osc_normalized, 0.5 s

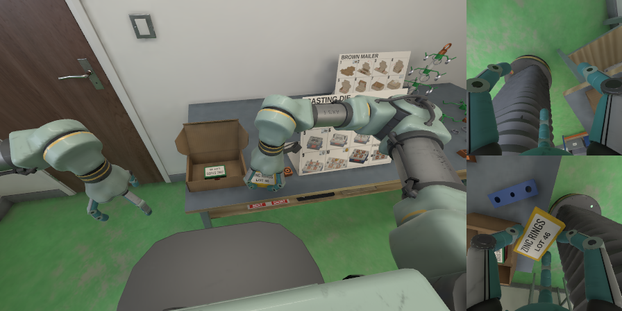R 372 -140 120, 0 0 -100, -97 26 0, 52, tips 0 -45 147, 23 18 145, -22 18 145. L 362 258 106, 0 0 -100, 100 0 0, 116, tips 0 66 147, 57 -33 147, -57 -33 146. Base. Head -8 48. Camera 104 -10 559, 66 -9 -74, -14 -99 0

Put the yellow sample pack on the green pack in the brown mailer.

[0.281, 0.412, -0.010, -0.003, -0.007, 0.362, 0.47, 0.000, 0.000, 0.000, -0.006, 0.001, -0.005, 0.000, 0.000, 0.000, -0.001, -0.002, 0.001, 0.000, 0.000, 0.000, -0.64, 0.000, 0.000, 0.000, 0.000, 0.000, 0.000, 0.000, 0.000, 0.000, 0.000, 0.000, 0.000, 0.000, 0.000]
